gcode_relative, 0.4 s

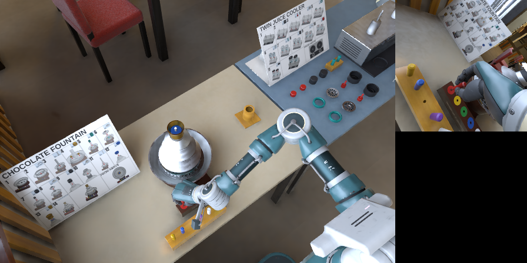R 505 159 104, 9 2 -100, 87 49 9, 5, tips 15 35 124, 24 53 125, 6 57 125, -10 43 56, -22 42 51. Base. Camera 161 302 1222, 43 -28 -86, -59 -81 -3

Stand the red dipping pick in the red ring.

G91 G1 X-0.2 Y-0.3 Z-10.1 A0.0 B0.0 C0.0 S0.0
